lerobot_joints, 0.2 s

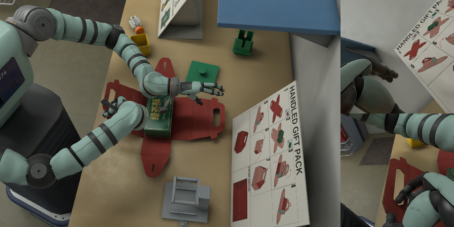R joints 84 1 -60 56 144 -106 27, 344 163 115, -71 -29 -65, -11 95 -29, 11, tips 15 22 91, 15 54 92, 6 38 53. L joints 32 47 -26 100 -10 -68 97, 643 354 125, 71 29 -64, -60 -24 -77, 81, tips 13 10 103, 17 -86 105, 3 -89 105. Torso joints 215. Base. Camera 820 -264 1090, -24 45 -86, 89 45 -2
{"right_j1.pos": 84.0, "right_j2.pos": 0.8, "right_j3.pos": -60.3, "right_j4.pos": 55.9, "right_j5.pos": 144.1, "right_j6.pos": -106.2, "right_j7.pos": 26.9, "right_grip.pos": 14, "right_thumb_x.pos": 14.9, "right_thumb_y.pos": 22.0, "right_thumb_z.pos": 91.4, "right_index_x.pos": 14.7, "right_index_y.pos": 54.0, "right_index_z.pos": 92.3, "right_middle_x.pos": 5.6, "right_middle_y.pos": 38.0, "right_middle_z.pos": 53.5, "left_j1.pos": 32.5, "left_j2.pos": 47.1, "left_j3.pos": -26.1, "left_j4.pos": 100.3, "left_j5.pos": -10.3, "left_j6.pos": -68.1, "left_j7.pos": 97.2, "left_grip.pos": 100, "left_thumb_x.pos": 12.8, "left_thumb_y.pos": 10.4, "left_thumb_z.pos": 103.3, "left_index_x.pos": 17.5, "left_index_y.pos": -85.8, "left_index_z.pos": 105.3, "left_middle_x.pos": 3.4, "left_middle_y.pos": -88.6, "left_middle_z.pos": 105.1, "t1.pos": 215.4, "forward.pos": 0.0, "left.pos": 0.0, "turn_left.pos": 0.0}

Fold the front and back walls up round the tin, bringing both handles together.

{"right_j1.pos": 84.0, "right_j2.pos": 0.7, "right_j3.pos": -60.3, "right_j4.pos": 55.8, "right_j5.pos": 144.1, "right_j6.pos": -106.3, "right_j7.pos": 26.9, "right_grip.pos": 0, "right_thumb_x.pos": 43.5, "right_thumb_y.pos": 53.7, "right_thumb_z.pos": 84.5, "right_index_x.pos": 15.2, "right_index_y.pos": 83.1, "right_index_z.pos": 98.3, "right_middle_x.pos": 4.1, "right_middle_y.pos": 49.4, "right_middle_z.pos": 88.1, "left_j1.pos": 32.4, "left_j2.pos": 47.1, "left_j3.pos": -26.1, "left_j4.pos": 100.3, "left_j5.pos": -10.3, "left_j6.pos": -68.1, "left_j7.pos": 97.2, "left_grip.pos": 100, "left_thumb_x.pos": 13.1, "left_thumb_y.pos": 10.2, "left_thumb_z.pos": 103.6, "left_index_x.pos": 17.7, "left_index_y.pos": -89.1, "left_index_z.pos": 103.7, "left_middle_x.pos": 3.3, "left_middle_y.pos": -89.6, "left_middle_z.pos": 104.9, "t1.pos": 215.4, "forward.pos": 0.0, "left.pos": 0.0, "turn_left.pos": 0.0}
